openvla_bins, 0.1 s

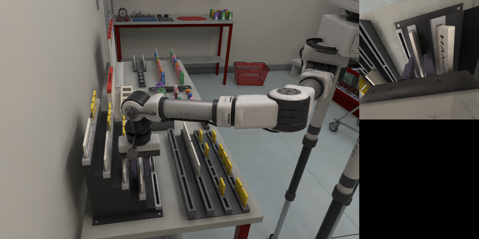R -115 156 819, -3 85 52, -99 6 -16, 24. Base. Camera 656, 3 -86 -52

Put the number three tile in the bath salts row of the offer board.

128 127 128 128 128 128 56 128 128 128
